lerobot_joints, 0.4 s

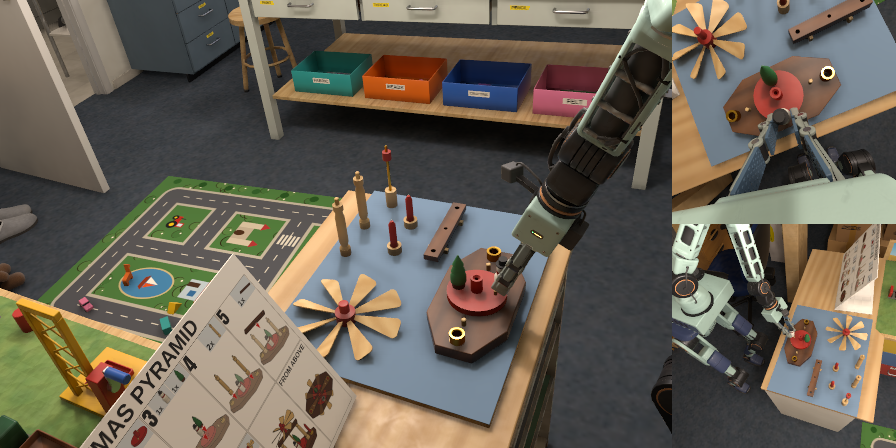R joints -60 39 -45 140 -56 -19 -94, 425 94 96, 38 -1 -92, -4 -100 0, 24. Torso joints 338. Camera 165 797 788, 52 -61 -60, -82 -55 -14
{"j1.pos": -59.9, "j2.pos": 38.7, "j3.pos": -44.8, "j4.pos": 140.1, "j5.pos": -56.0, "j6.pos": -19.0, "j7.pos": -93.5, "grip.pos": 17, "t1.pos": 338.2}

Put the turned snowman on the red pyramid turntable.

{"j1.pos": -57.6, "j2.pos": 40.0, "j3.pos": -43.3, "j4.pos": 137.9, "j5.pos": -56.7, "j6.pos": -18.9, "j7.pos": -93.0, "grip.pos": 0, "t1.pos": 338.4}
